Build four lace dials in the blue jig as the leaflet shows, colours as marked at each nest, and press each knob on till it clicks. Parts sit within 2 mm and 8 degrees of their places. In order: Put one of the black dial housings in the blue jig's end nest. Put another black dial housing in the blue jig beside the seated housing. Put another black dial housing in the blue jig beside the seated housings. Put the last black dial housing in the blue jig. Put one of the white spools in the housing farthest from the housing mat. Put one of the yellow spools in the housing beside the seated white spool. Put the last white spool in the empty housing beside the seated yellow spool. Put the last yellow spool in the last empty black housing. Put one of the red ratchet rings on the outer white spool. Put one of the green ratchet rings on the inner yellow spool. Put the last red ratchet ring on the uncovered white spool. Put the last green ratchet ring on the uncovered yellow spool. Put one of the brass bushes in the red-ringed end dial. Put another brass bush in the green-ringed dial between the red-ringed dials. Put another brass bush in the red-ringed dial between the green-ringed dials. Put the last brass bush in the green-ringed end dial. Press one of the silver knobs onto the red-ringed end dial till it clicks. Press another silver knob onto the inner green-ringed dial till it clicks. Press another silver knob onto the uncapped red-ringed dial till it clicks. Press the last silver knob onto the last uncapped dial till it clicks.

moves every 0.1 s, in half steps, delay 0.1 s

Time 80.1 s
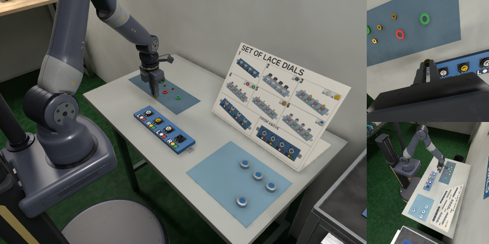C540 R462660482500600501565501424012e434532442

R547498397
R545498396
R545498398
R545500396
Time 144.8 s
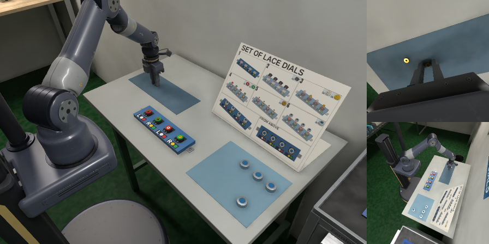C540 R457674527501600501564500424023e432557469

hold
R501498498
hold
hold
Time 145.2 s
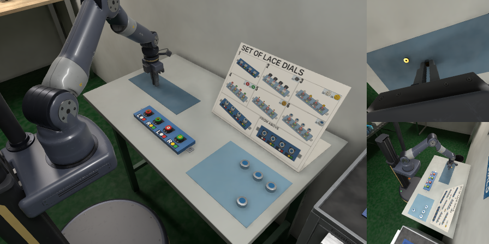C540 R457674526501600501564500424011e432557469

hold
R499480498
R499462496
R503448482
R508444465
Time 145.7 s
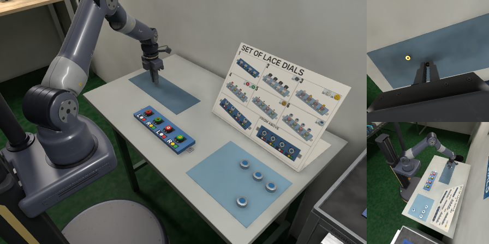C540 R457669526501600501564500424011e431555468

R513452437
R517468415
R521484402
R521494402
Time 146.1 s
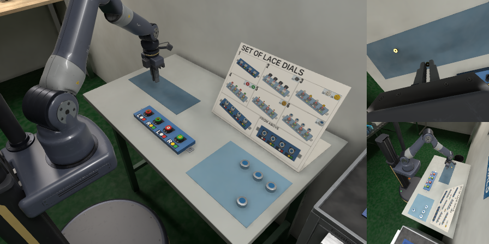C540 R460661511501600501564500424011e432544458

R521498402
R522498398
R523498403
R523498401
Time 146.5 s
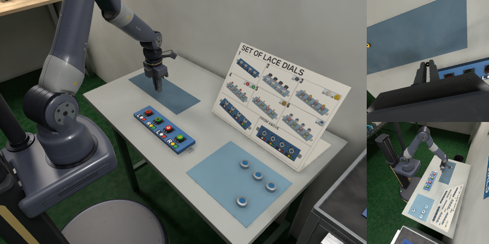C540 R465660490501600501565500424011e434536448

R521500402
R521500400
R521500402
R521498400
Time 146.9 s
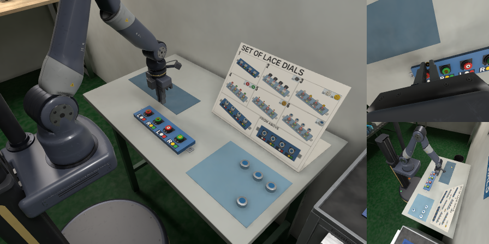C540 R470660469501600501565500424011e437530437

R521500402
R520502404
R519506416
R516508434
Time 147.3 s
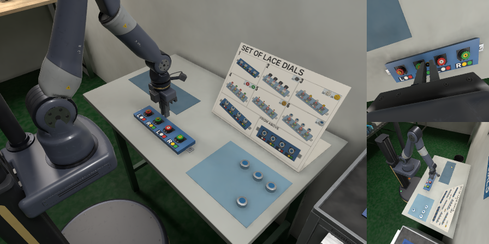C540 R474661448501600501565500424011e441527426

R510512457
R504512476
R501508490
hold
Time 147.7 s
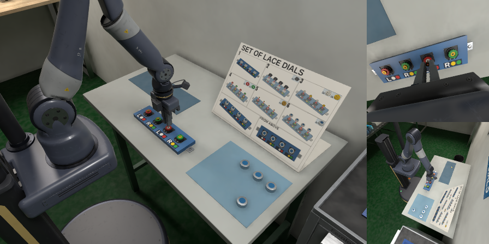C540 R476663439501600501565500424011e444527422

hold
R500498500
hold
hold
R500500500
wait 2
R498500499
hold
R500500500
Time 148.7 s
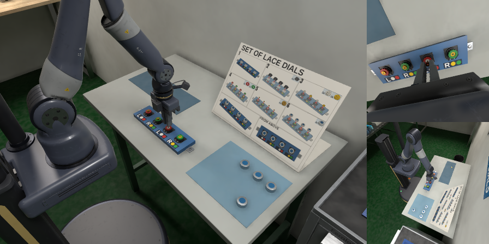C540 R476663440501600500565500424011e444528422

R500502500
R500508500
R499512498
R499512498
R498510499
